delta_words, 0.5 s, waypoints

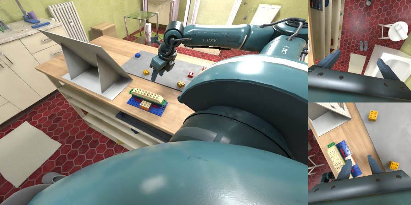R 15 344 463, -24 95 20, 65 0 76, 48. L -592 144 134, 0 100 0, -46 0 -89, 110. Base. Head -48 49. Camera 462, 0 76 65, 100 0 0

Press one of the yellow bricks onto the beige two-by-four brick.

R right 104 down 19 away 43 tipnear 9 cw 16 tipright 8 L right 0 B500500500
